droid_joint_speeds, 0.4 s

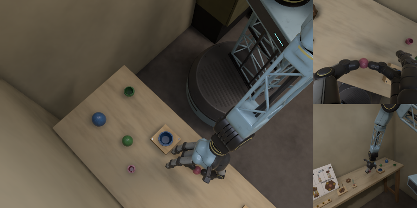R joints -49 41 -11 115 35 3 56, 603 427 940, 35 18 -92, 65 -76 10, 21, tips 0 -26 159, 30 95 176, 0 18 160, -30 95 176. Torso joints 603. Camera 756 431 1909, -12 -28 -95, -92 40 0

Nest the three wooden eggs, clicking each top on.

[0.19, 0.13, -0.17, -0.28, 0.01, 0.21, 0.02, 0.96, 0.000, 0.000, 0.000, 0.000, 0.000, 0.000, 0.000, 0.000, 0.000, 0.000, 0.000, 0.000, 0.000]
